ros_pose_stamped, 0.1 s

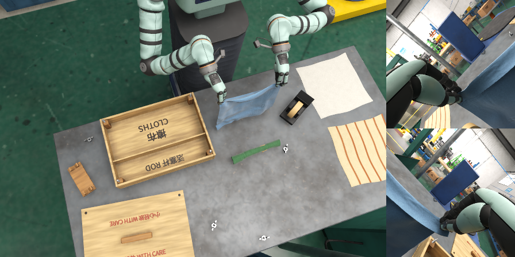R 470 -120 1098, 38 4 -92, 92 9 39, 0, tips 12 35 105, 18 40 105, 3 42 105. L 470 112 1098, 38 -4 -92, -92 9 -38, 0, tips 12 -32 106, 19 -43 106, 3 -42 106. Base. Camera 849 -361 2091, -29 10 -95, 31 95 1
right_pose: {position: {x: 0.4700, y: -0.1197, z: 1.0977}, orientation: {x: 0.657, y: 0.727, z: 0.148, w: 0.130}}
right_gripper: {position: 0.0000}
right_thumb: {thumb_x: 0.0120, thumb_y: 0.0348, thumb_z: 0.1052}
right_index: {index_x: 0.0180, index_y: 0.0403, index_z: 0.1049}
right_middle: {middle_x: 0.0026, middle_y: 0.0421, middle_z: 0.1055}
left_pose: {position: {x: 0.4700, y: 0.1117, z: 1.0977}, orientation: {x: -0.660, y: 0.725, z: -0.147, w: 0.130}}
left_gripper: {position: 0.0000}
left_thumb: {thumb_x: 0.0124, thumb_y: -0.0323, thumb_z: 0.1057}
left_index: {index_x: 0.0193, index_y: -0.0435, index_z: 0.1059}
left_middle: {middle_x: 0.0031, middle_y: -0.0424, middle_z: 0.1062}
base: {forward: 0.0000, left: 0.0000, turn_left: 0.000}

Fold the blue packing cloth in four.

right_pose: {position: {x: 0.4715, y: -0.1194, z: 1.1113}, orientation: {x: 0.655, y: 0.727, z: 0.154, w: 0.136}}
right_thumb: {thumb_x: 0.0135, thumb_y: 0.0472, thumb_z: 0.1010}
right_index: {index_x: 0.0170, index_y: 0.0345, index_z: 0.1025}
right_middle: {middle_x: 0.0033, middle_y: 0.0379, middle_z: 0.1034}
left_pose: {position: {x: 0.4716, y: 0.1120, z: 1.1113}, orientation: {x: -0.654, y: 0.727, z: -0.156, w: 0.139}}
left_thumb: {thumb_x: 0.0142, thumb_y: -0.0472, thumb_z: 0.1009}
left_index: {index_x: 0.0171, index_y: -0.0343, index_z: 0.1025}
left_middle: {middle_x: 0.0039, middle_y: -0.0364, middle_z: 0.1037}
base: {forward: -0.0002, left: 0.0000, turn_left: -0.001}
